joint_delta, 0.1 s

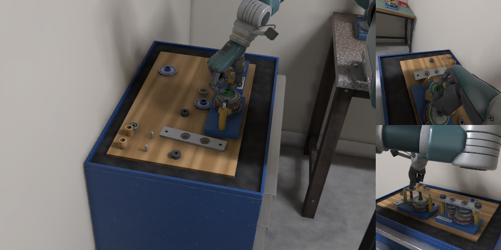R joints 76 65 -92 127 70 -45 30, 422 -90 120, -15 14 -98, 76 65 -3, 7, tips 18 31 107, 18 62 108, 7 45 63, -10 43 56, -22 42 51. Torso joints 862. Base. Camera 334 950 831, 14 -77 -62, -98 -21 3

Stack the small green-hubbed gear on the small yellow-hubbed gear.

R493498498498492505502493t502523486i505479486m500500500r500500500l501499500 B500500500
